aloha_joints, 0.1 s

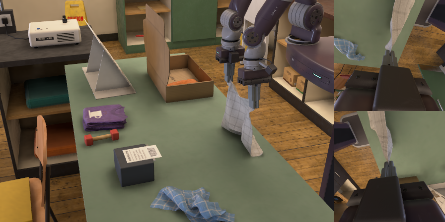R joints -12 19 23 108 0 30 -78, 398 -115 214, -1 0 -100, 100 1 -1, 2. L joints -20 22 23 105 -17 35 -57, 400 108 213, -1 18 -98, -100 1 1, 2. Torso joints 810. Base. Camera 970 1190 815, -22 -86 -47, -97 25 -1
[-0.340, 0.384, 0.395, 1.837, -0.289, 0.618, -0.993, 0.02, -0.217, 0.336, 0.407, 1.889, -0.001, 0.521, -1.361, 0.02, 0.810, 0.000, 0.000, 0.000]

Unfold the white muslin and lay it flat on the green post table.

[-0.325, 0.469, 0.394, 1.758, -0.301, 0.602, -0.999, 0.00, -0.208, 0.422, 0.409, 1.812, -0.003, 0.503, -1.367, 0.00, 0.810, 0.000, 0.000, 0.000]
